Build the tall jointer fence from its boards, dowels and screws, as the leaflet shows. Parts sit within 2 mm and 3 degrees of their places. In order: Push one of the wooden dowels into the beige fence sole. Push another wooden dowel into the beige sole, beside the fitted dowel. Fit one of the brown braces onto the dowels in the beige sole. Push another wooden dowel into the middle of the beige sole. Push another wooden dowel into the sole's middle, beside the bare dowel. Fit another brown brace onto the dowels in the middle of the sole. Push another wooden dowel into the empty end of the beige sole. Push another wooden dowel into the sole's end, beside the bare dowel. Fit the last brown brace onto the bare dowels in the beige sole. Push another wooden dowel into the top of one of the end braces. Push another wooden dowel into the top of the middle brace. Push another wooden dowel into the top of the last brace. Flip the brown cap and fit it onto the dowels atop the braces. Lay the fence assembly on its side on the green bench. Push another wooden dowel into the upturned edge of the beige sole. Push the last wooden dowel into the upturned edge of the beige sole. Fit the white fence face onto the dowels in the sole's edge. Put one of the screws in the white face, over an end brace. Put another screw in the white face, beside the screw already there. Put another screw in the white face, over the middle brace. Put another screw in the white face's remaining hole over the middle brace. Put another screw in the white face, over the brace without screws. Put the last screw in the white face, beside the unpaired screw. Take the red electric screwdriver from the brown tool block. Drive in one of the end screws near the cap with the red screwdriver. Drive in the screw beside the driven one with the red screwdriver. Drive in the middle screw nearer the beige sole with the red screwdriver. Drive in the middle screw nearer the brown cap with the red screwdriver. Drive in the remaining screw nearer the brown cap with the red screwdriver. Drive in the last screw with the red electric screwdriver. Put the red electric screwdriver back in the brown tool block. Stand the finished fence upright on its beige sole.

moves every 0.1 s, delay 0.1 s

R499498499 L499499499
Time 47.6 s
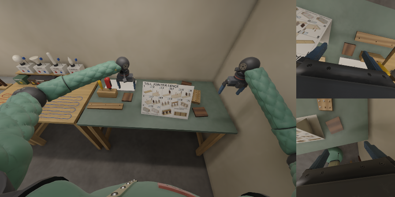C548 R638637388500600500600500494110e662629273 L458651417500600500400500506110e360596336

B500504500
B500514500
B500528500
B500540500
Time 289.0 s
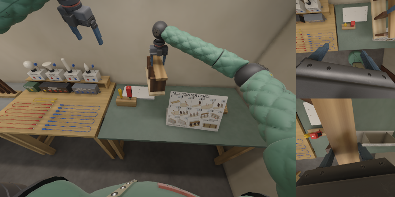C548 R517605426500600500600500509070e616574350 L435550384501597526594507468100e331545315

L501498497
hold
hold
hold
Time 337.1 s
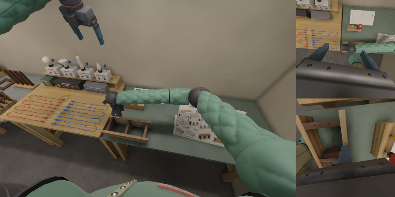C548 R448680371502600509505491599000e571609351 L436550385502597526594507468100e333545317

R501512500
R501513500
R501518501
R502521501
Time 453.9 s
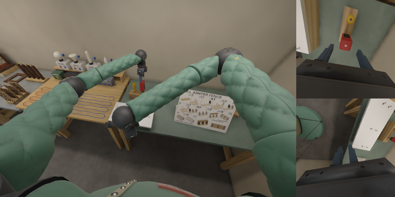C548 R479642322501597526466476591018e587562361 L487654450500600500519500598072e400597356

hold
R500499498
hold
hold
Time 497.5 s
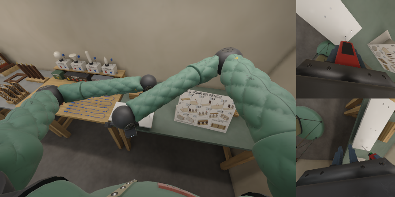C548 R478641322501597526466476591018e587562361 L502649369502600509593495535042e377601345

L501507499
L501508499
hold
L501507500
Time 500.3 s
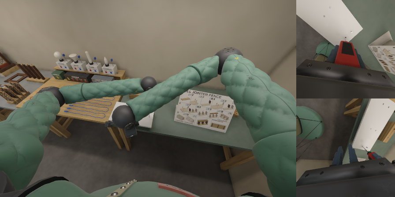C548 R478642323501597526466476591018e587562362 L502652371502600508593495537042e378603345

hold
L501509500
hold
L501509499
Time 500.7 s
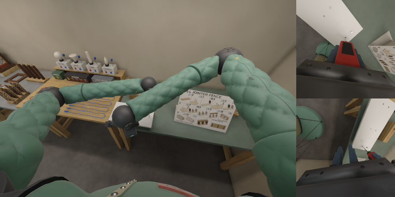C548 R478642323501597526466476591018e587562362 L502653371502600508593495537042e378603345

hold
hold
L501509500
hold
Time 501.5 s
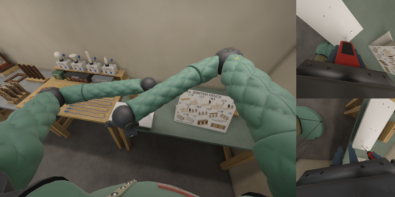C548 R478642323501597526466476591018e587562362 L502653371502600509593495537042e378604345

L501509500
hold
L501509499
L501509499
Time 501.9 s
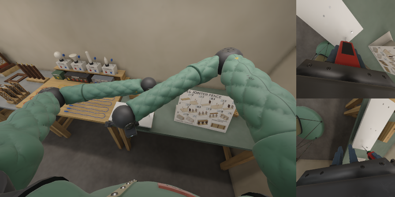C548 R478642323501597526466476591018e587562362 L502653371502600508593495537042e378604345

hold
L501509500
hold
hold
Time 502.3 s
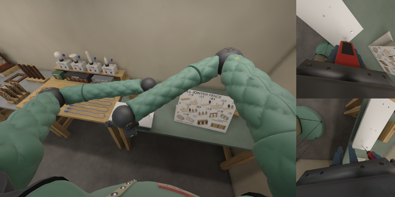C548 R478642323501597526466476591018e587562362 L502654371502600509593495537042e378604345

hold
hold
hold
L501501498
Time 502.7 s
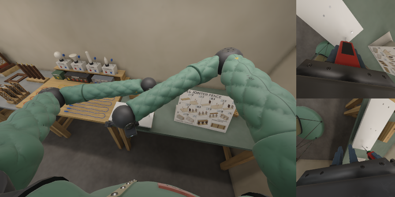C548 R478642323501597526466476591018e587562362 L502654371502600508593495538042e378604345

L501492498
L501478499
L502469501
L504473511
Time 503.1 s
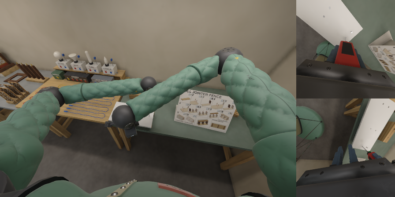C548 R478641323501597526466476591018e587562361 L502650370502600509593495536042e377602345

L506485521e509490509
L506496523e509494507
L505501517e507498504
L503501508
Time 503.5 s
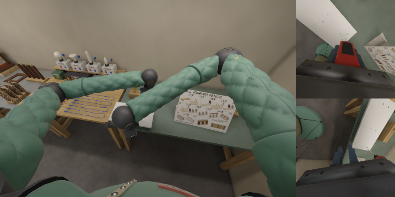C548 R478641322501597526466476591018e587562361 L503644377502600509593495536042e380598348

hold
hold
hold
hold
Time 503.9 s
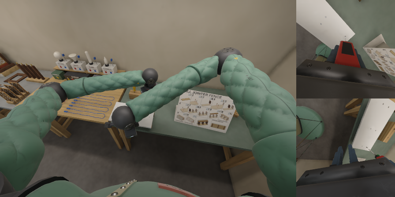C548 R478642322501597526466476591018e587562361 L504645379502600509593495536042e380598348

hold
hold
hold
L501503500
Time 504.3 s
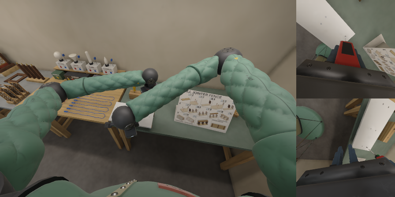C548 R478642322501597526466476591018e587562361 L504645380502600509593495536042e380598348

L501508501499500500500
L501509500
L501507499
L502507499
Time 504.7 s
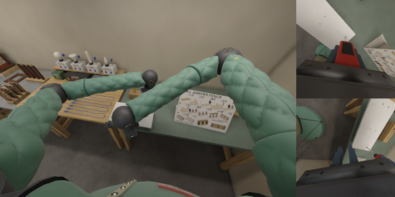C548 R478642322501597526466476591018e587562361 L504649380502600508593495536042e381600347

L502508500
hold
L501507500
hold
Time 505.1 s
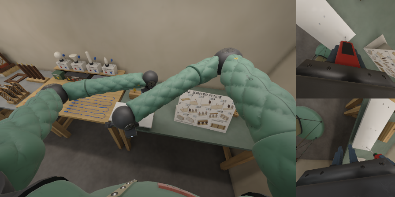C548 R478642323501597526466476591018e587562362 L504650381502600508593495536042e381601348

L501508500
hold
L501508499
L501508499
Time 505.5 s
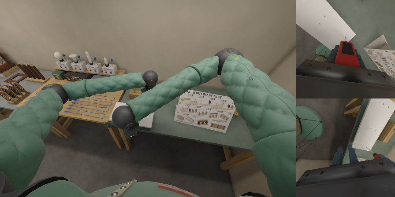C548 R478642323501597526466476591018e587562362 L504650381501600508593496536042e381601348

hold
L501508499
hold
hold
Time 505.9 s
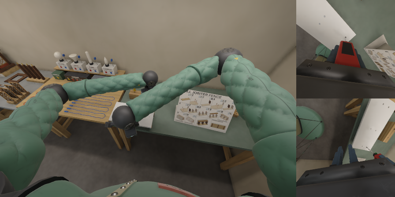C548 R478642323501597526466476591018e587562362 L504650381501600508593496536042e381601348

hold
hold
hold
hold
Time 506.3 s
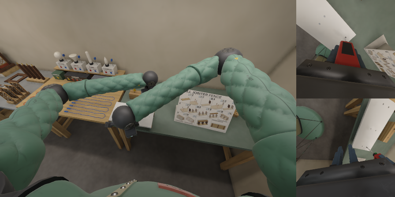C548 R478642323501597526466476591018e587562362 L504651381501600508593496536042e381601348

hold
L502508500
L502509500
L501510500
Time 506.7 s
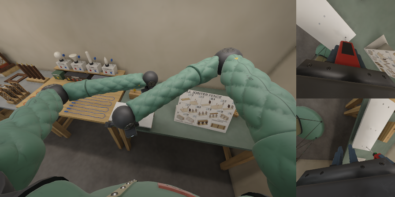C548 R478642323501597526466476591018e587562362 L504651381501600508593496536042e381601348

hold
hold
L502510500
hold
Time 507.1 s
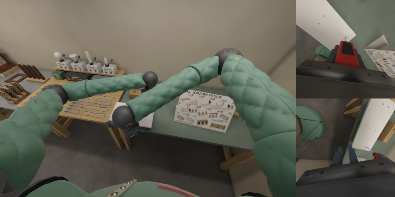C548 R478642323501597526466476591018e587562362 L504651382501600508593496537042e382602348

hold
L501510499
hold
hold
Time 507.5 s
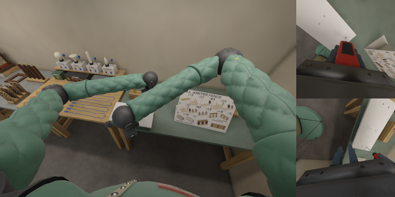C548 R478642323501597526466476591018e587562362 L504652382501600508593496537042e382602348

hold
L502509500
L502509500
L501509499
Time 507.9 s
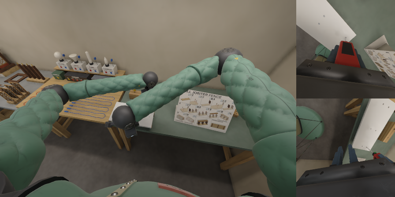C548 R478642323501597526466476591018e587562362 L504652382501600508593496537042e382602348

L501509499
L501509499
hold
L502509500
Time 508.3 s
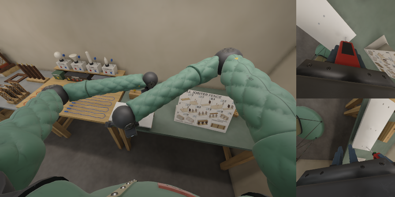C548 R478642323501597526466476591018e587562362 L504652382501600508593496537042e381602348

L502509500
hold
L501509499
L501509499
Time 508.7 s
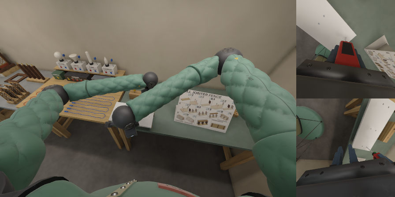C548 R478642323501597526466476591018e587562362 L504653382501600508593496537042e382602348

L501509499
hold
L502510500
hold
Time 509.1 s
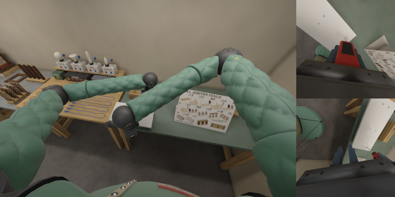C548 R478642323501597526466476591018e587562362 L504653382501600508593496537042e381602348

hold
L501509499
hold
hold
hold
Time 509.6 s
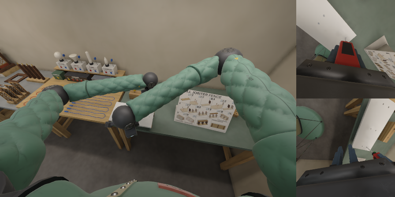C548 R478642323501597526466476591018e587562362 L504653382501600508593496538042e382603348

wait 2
L501498498
L501487499501502500500
L498477508500497500500
L495473520500490500500
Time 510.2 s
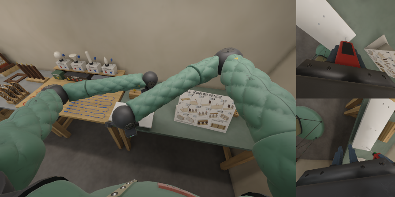C548 R478642323501597526466476591018e587562361 L504651381502600508593496536042e381602347

L490485538499482500500
L486498555499476499500e507498505
L484507564498473499500e511500506
L484508567498472499500
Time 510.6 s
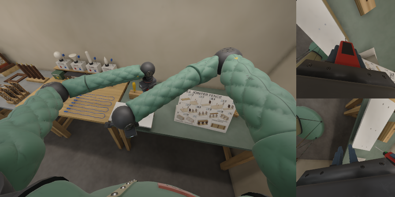C548 R478641322502597526466476591018e587562361 L498647403500600505576496564042e383598349

L485508566498472500500
L484507565499472500500
L484506566499472500500
L485507563499473499500
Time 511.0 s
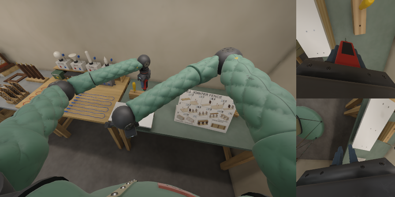C548 R478642322501597526466476591018e587562360 L492651427499600502549498587042e388599351

L487509555499476499500
L489512543499480500500
L494516526500488500500
L498517511
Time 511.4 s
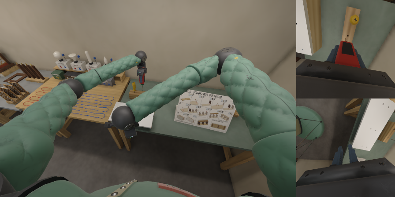C548 R478641322501597526466476591018e587562360 L486656448500600499519501598042e398599355

L500511501
hold
hold
hold
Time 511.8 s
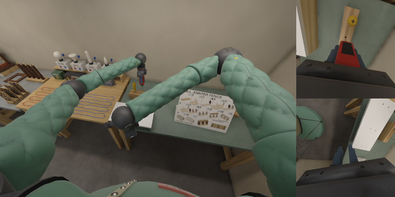C548 R478641322501597526466476591018e586562360 L486661450500600500518500598042e400601355

hold
hold
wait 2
L501503499
L501508499
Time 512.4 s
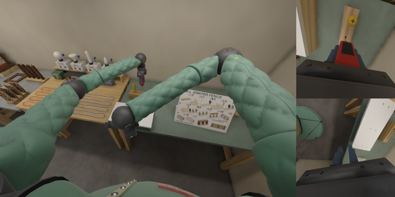C548 R478642322501597526466476591018e586562360 L486661450500600500518500598042e400601355

L502510499
L502508499
L502508498
L501507498
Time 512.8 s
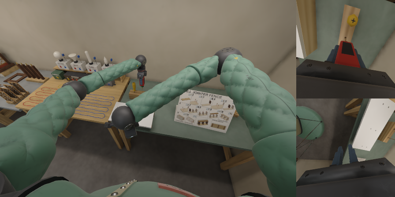C548 R478642322501597526466476591018e587562360 L486665450500600500518500598042e402602355

hold
L501499499
L501497499
hold
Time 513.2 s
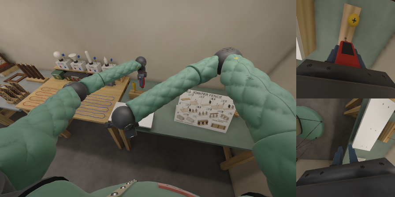C548 R478642322501597526466476591018e586562360 L486668450500600500518500598042e402603355

L501499499
L501507499
L501517498
L501522498
L501520499
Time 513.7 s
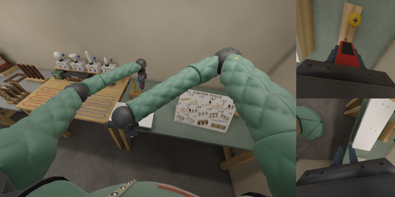C548 R478642322501597526466476591018e586562361 L486673450500600500518500598042e403605354

L500516499
L500512498501500501530
L501505498
hold
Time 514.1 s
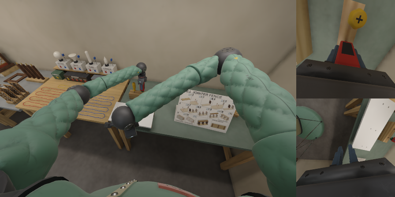C548 R478642322501597526466476591018e586562360 L486681450500600500518500598052e404608353

hold
hold
hold
R499503503504502501503 L501488499
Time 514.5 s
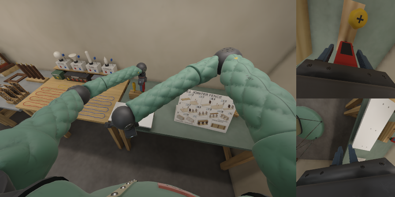C548 R478642322501597526466476591018e586562361 L486681450499600500518500598072e405608353

R496508507508503501507 L501476499
R493514511512505502500 L500462499
R491518516516507502507 L499454498
R489523520520510503500 L494445496
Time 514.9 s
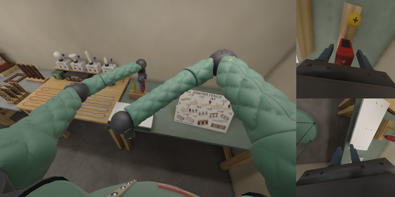C548 R475647327501591541474461588032e580565361 L485667450499600501518499598072e401603355

R487526524524511504507 L487442492
R486528525526512505500e466522500 L470449486
R485528526527512505503e462524498 L457458480
R485529527528512505500e460527496 L447462476
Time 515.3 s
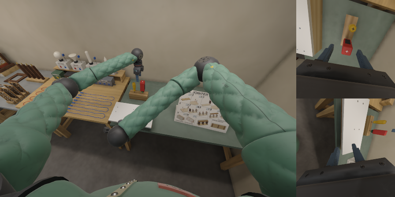C548 R470658337505575566489435575042e569572361 L477649446499600501518499598072e392597354

R486529526527512504500e461531493 L446463475
R489529524526512504500e463532491 L447463476
R492529521524511504500e466532489 L449463476499500500500
R496532517516507503500e478528490 L451464477
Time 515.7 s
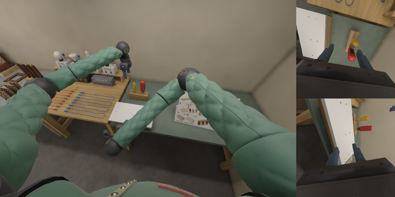C548 R465672349516543589505410543042e549588358 L453632436500600501518499598072e368589343

R499534514e490522492 L452465477
R502529509e498515495 L459470480
R502520505 L467476484
R502511502 L477483489
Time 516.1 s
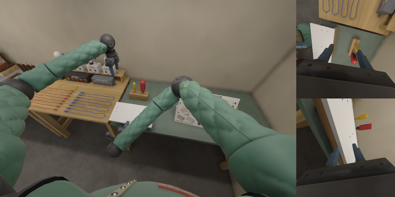C548 R465684353518538591507407537042e546595356 L435620428500600501518499598072e353583334

L485488492
R501499499 L494493495
hold
hold
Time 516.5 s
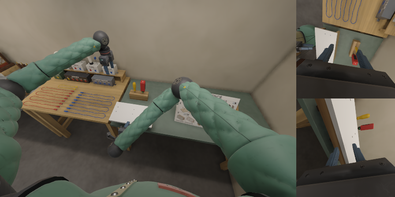C548 R465685354517538591507407537042e547596355 L431617426500600500518500598072e350582331

hold
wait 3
R503504508
R504510516501500500500
R506511521
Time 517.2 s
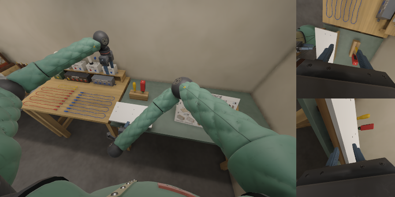C548 R465686355517538591507407537042e547596355 L431617426500600500518500598072e350582331

R505509520e504498501
R505507519e503495502 L501498499
R504504517
R504496513
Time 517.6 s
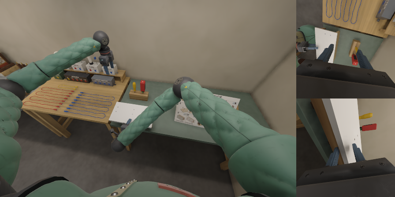C548 R466691364518537591507407536042e549595356 L431617426500600500518500598072e350582331

R503487511
R503482509
R503479511
R503479512
